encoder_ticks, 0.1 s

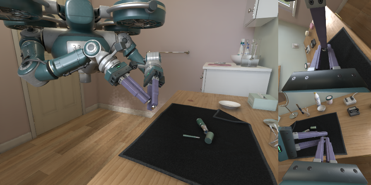R joints 56 -4 -62 87 -150 67 47, 417 171 159, 51 59 -63, 56 -78 -28, 6. L joints 10 41 -6 125 -135 65 -57, 429 192 142, 75 -34 -57, -65 -21 -73, 20. Torso joints 480. Camera 829 5 291, -91 33 -25, 33 94 0
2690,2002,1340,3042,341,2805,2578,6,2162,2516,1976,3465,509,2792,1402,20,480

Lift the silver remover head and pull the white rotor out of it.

2690,2017,1346,3084,345,2833,2588,6,2162,2516,1976,3465,509,2792,1402,14,480
